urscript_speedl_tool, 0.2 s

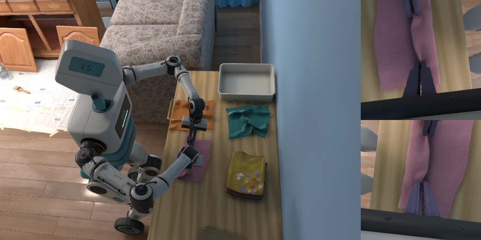R -126 1457 802, -12 94 30, 97 17 -14, 7. L -108 1457 936, -21 94 -25, -97 -18 14, 4. Base. Camera 1493, -9 79 60, 99 11 0

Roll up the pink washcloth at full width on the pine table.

speedl(in_tool([0.003, 0.018, -0.010, -0.25, -0.05, -0.11]), a=5) # right
rq_move(204) # right
speedl(in_tool([0.000, -0.013, -0.005, 0.26, -0.05, 0.07]), a=5) # left
rq_move(203) # left
set_base([0.000, 0.000, 0.00])
